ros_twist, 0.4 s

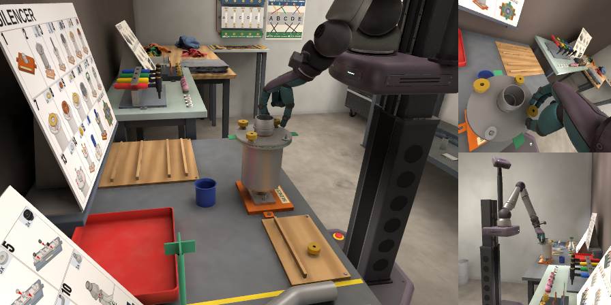R 366 134 196, 0 1 -100, 67 -74 0, 29, tips 15 25 125, 24 68 125, 6 68 126, -10 40 66, -21 39 59. Base. Camera 601 894 469, -14 -90 -42, -99 14 2

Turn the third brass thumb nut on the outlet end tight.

twist: {linear: {x: 0.001, y: 0.001, z: 0.001}, angular: {x: 0.00, y: 0.00, z: 0.00}}
gripper: {position: 0.018}
thumb: {thumb_x: 0.000, thumb_y: 0.014, thumb_z: 0.000}
index: {index_x: 0.000, index_y: -0.010, index_z: 0.000}
middle: {middle_x: 0.000, middle_y: -0.015, middle_z: 0.000}
ring: {ring_x: 0.000, ring_y: 0.000, ring_z: 0.000}
little: {little_x: 0.000, little_y: 0.000, little_z: 0.000}
cmd_vel: {linear: {x: 0.000, y: 0.000}, angular: {z: 0.000}}
